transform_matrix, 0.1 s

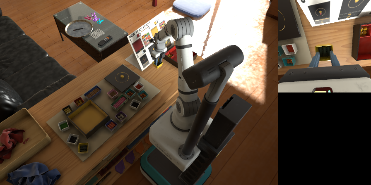R 488 -240 143, 0 0 -100, -3 -100 0, 34. Base. Camera -212 643 1308, 42 -41 -81, -70 -71 0
matrix: 1.000 -0.030 0.003 0.488 -0.030 -1.000 0.000 -0.240 0.003 0.000 -1.000 0.143; gripper: 0.034
base: 0.000 0.000 0.000

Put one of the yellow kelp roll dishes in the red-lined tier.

matrix: 1.000 -0.022 0.002 0.498 -0.022 -1.000 0.000 -0.298 0.002 0.000 -1.000 0.143; gripper: 0.038
